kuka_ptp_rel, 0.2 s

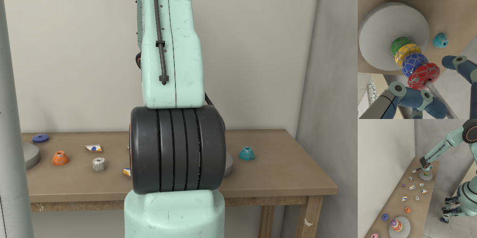R joints -7 28 108 -48 51 127, 473 -82 143, 4 -56 -83, 9 -82 56, 69, tips 0 29 102, 43 24 147, -43 24 147. Torso joints 291. Base. Camera -406 0 514, 93 -1 -37, -1 -100 1

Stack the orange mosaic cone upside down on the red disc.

PTP_REL {A1 -0.02, A2 -2.97, A3 -0.48, A4 1.97, A5 2.34, A6 -3.16}
GRIP(69.1)
SET_middle({middle_x 1.1, middle_y -0.4, middle_z -0.2})
